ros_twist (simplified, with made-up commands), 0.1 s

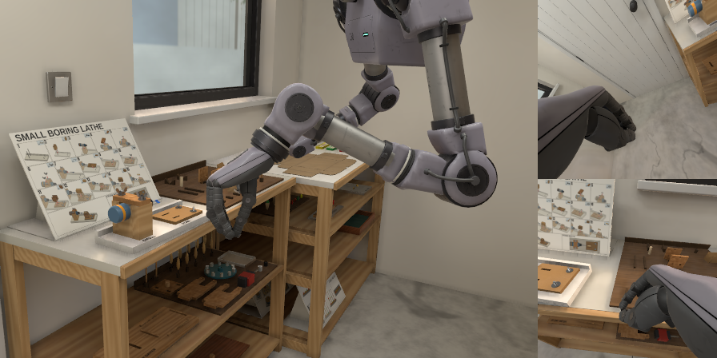R 312 -448 70, 28 41 -87, 74 -67 -8, 0, tips 14 39 124, 21 54 125, 5 45 63, -12 43 56, -28 40 50. L 345 322 213, -3 16 -99, -100 5 4, 0, tips 14 -41 124, 21 -51 125, 5 -50 125, -11 -51 122, -29 -52 109. Base. Camera 349 1074 493, -8 -97 -25, -100 7 4

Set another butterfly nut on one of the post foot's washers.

right_twist: {linear: {x: 0.132, y: 0.184, z: 0.004}, angular: {x: 0.35, y: -0.55, z: 0.33}}
right_gripper: {position: 0.000}
right_thumb: {thumb_x: 0.000, thumb_y: 0.000, thumb_z: 0.000}
right_index: {index_x: 0.000, index_y: 0.000, index_z: 0.000}
right_middle: {middle_x: 0.000, middle_y: 0.000, middle_z: 0.000}
right_ring: {ring_x: 0.000, ring_y: 0.000, ring_z: 0.000}
right_little: {little_x: 0.000, little_y: 0.000, little_z: 0.000}
left_twist: {linear: {x: 0.000, y: 0.000, z: 0.000}, angular: {x: 0.00, y: 0.00, z: 0.00}}
left_gripper: {position: 0.000}
left_thumb: {thumb_x: 0.000, thumb_y: 0.000, thumb_z: 0.000}
left_index: {index_x: 0.000, index_y: 0.000, index_z: 0.000}
left_middle: {middle_x: 0.000, middle_y: 0.000, middle_z: 0.000}
left_ring: {ring_x: 0.000, ring_y: 0.000, ring_z: 0.000}
left_little: {little_x: 0.000, little_y: 0.000, little_z: 0.000}
cmd_vel: {linear: {x: 0.000, y: 0.000}, angular: {z: 0.00}}
